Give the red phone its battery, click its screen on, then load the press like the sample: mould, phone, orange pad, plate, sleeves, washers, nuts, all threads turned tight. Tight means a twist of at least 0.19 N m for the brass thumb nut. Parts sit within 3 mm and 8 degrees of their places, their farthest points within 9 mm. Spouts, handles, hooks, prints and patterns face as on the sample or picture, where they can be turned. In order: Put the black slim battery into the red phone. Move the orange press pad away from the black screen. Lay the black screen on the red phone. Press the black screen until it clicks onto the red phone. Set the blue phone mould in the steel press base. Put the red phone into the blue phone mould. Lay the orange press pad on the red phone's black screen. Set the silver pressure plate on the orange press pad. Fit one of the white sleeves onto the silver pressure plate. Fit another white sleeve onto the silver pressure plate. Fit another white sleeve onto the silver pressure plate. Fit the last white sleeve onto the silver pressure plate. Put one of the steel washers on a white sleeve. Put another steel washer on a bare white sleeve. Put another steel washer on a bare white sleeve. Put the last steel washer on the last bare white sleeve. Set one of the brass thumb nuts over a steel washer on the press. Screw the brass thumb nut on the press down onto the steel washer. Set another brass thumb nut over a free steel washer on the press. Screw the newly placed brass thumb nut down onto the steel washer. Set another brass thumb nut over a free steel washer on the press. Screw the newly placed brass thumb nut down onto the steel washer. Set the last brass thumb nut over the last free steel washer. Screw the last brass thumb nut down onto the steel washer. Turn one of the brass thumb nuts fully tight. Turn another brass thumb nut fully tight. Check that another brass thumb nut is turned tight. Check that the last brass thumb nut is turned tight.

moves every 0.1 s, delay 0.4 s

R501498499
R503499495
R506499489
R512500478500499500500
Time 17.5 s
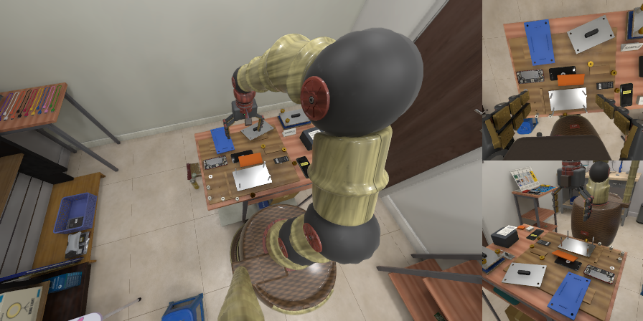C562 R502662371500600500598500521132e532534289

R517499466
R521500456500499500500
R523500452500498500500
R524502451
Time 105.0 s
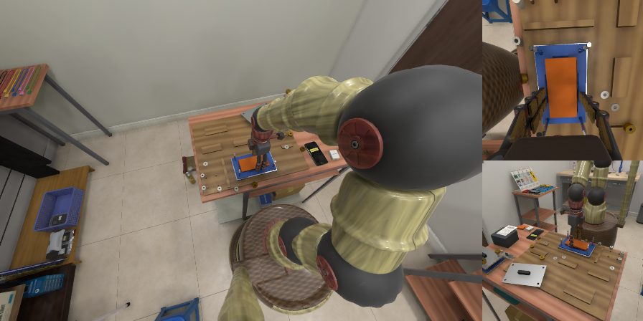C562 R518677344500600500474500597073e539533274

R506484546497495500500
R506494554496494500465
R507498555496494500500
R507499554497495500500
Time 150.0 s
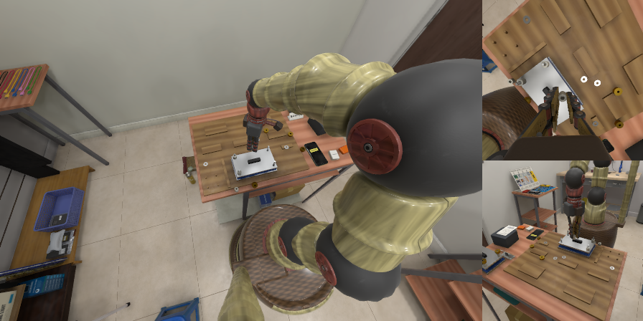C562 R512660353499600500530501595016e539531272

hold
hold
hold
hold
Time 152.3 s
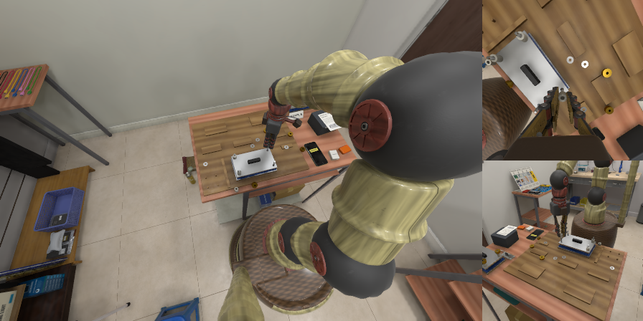C562 R531663359500600500531500595016e541532275

hold
hold
R501503499
R501508499
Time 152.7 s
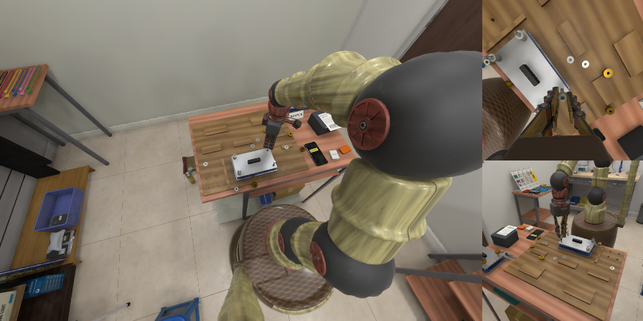C562 R531664359500600500530500595016e541532276

R501510499
R501508500
hold
hold
hold
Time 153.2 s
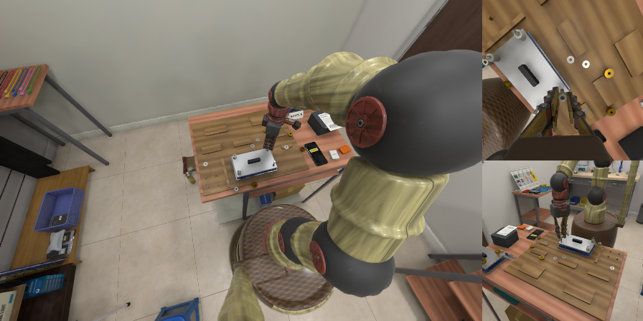C562 R531666359500600500531500595016e541532277

R501502499
R501506499
R501509499
R501507500500500500510
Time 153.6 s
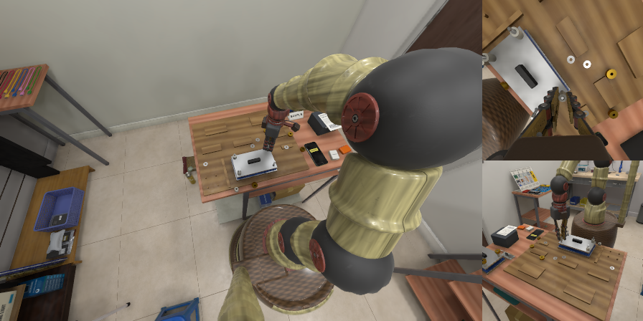C562 R531668359500600500530500595016e541533278

R501503500
hold
hold
hold
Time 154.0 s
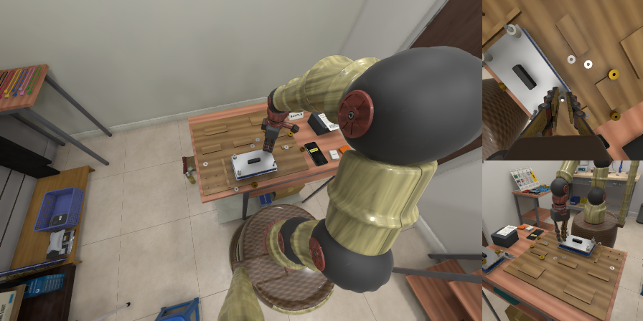C562 R531671359500600500530500595016e541533280

R501499499
hold
hold
hold
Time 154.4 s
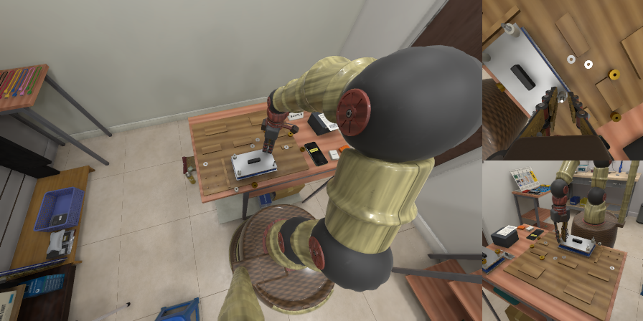C562 R531672359500600500530500595026e541534281

R501491499
R501483499
R500474498
R497471494500499500508
R489478485500495500500
R480489474500492500500
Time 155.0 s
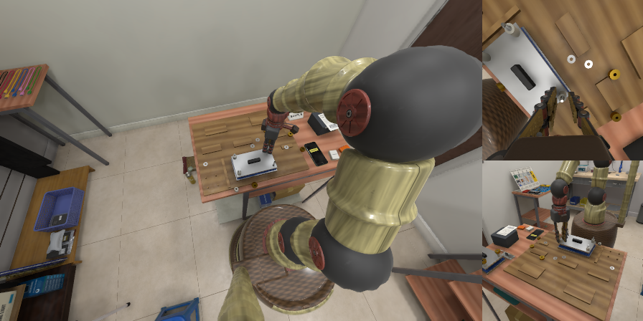C562 R531671359500600500530500595026e541533280

R472497464500489500500
R467498458500487500500
R466499455499485501500
R466499455499485501500
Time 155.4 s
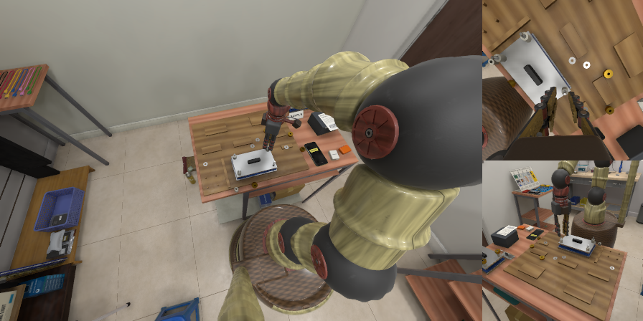C562 R529661356500600500528500596026e541531272

R466499456499486501500
R466500456499486501500
R467504457499486501500
R469511459499487501500
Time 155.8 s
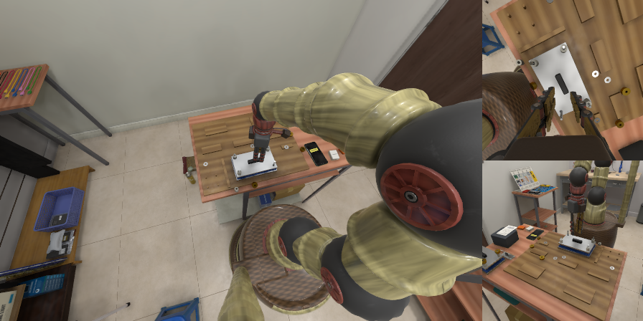C562 R516661340501600501510499599034e543530259

R475523468499490501500
R484533478498493501500
R492531489
R498522496
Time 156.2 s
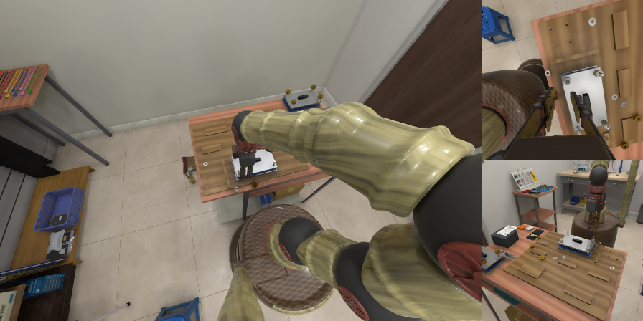C562 R502661323501600501490499600034e547530251

R501510499500500502500
hold
hold
hold
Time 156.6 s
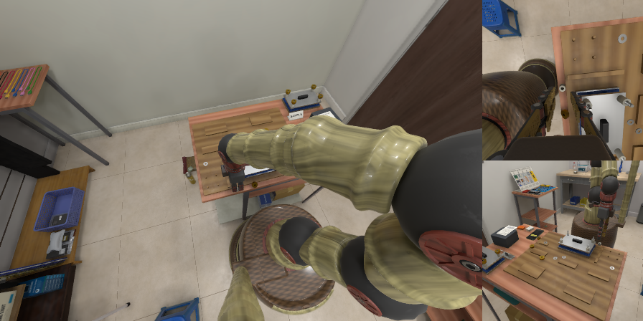C562 R494673313501600500479500598034e544531257

hold
hold
hold
hold
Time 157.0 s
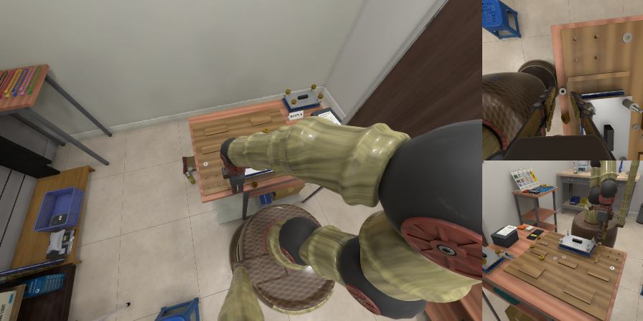C562 R494676313500600500479500598034e543532258

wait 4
R501503499
R501507499
R501513499
R501516499
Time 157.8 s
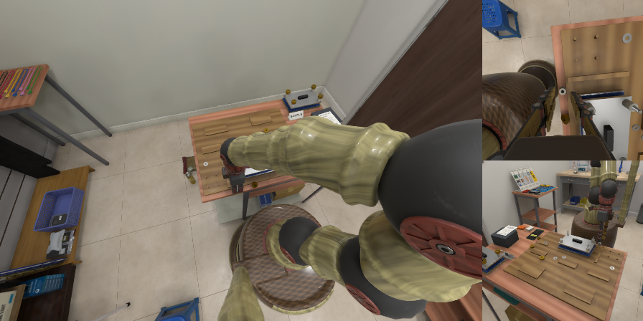C562 R494676313500600500479500598034e543532258

R501515499
R501510499
hold
R501500499
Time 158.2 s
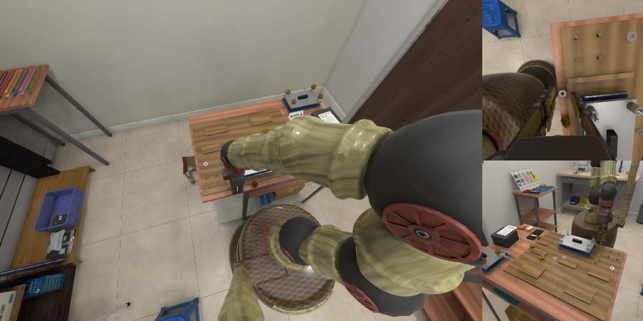C562 R494680313500600500479500598034e541532260

hold
R501499500500499500478
hold
R501499500500500500500
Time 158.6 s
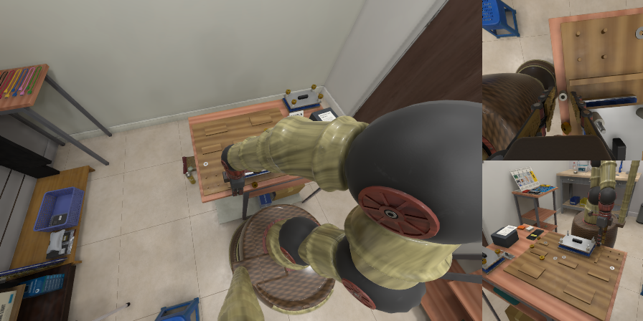C562 R494684313500600500479500598034e538533264

R501498499
hold
hold
hold
hold
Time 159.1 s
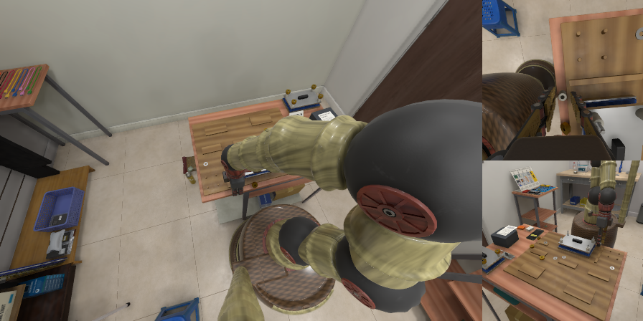C562 R494684313500600500478500598034e538533264

hold
R501499499500500500495
hold
hold
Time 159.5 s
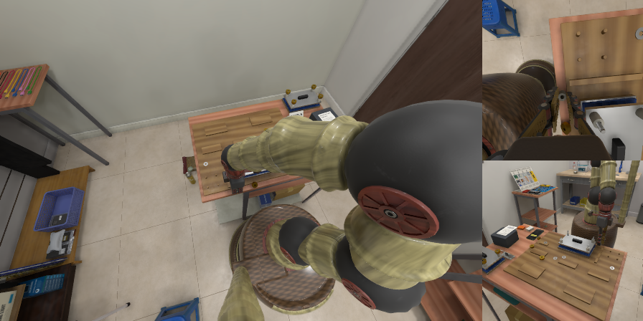C562 R494684313500600500479500598016e538533264

hold
hold
hold
R502493500
R503486501
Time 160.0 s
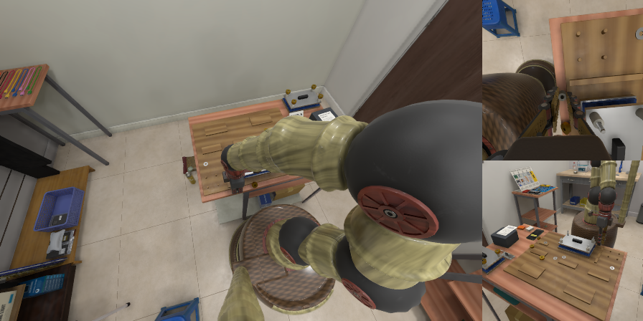C562 R494684313500600500479500598015e538533264

R509476505
R517470509
R528472517
R537478523
R542482526
R543483527
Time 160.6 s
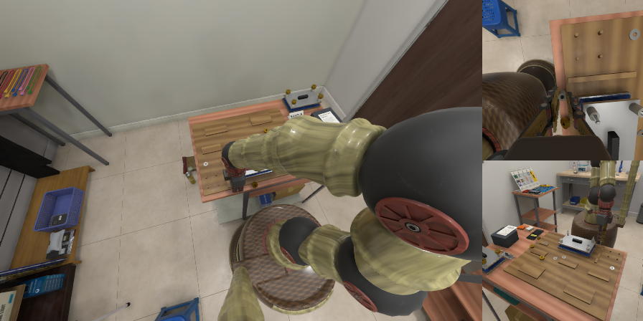C562 R496679313500600500479500598015e541532260

R543484527
R543485526
R541485524
R537486522
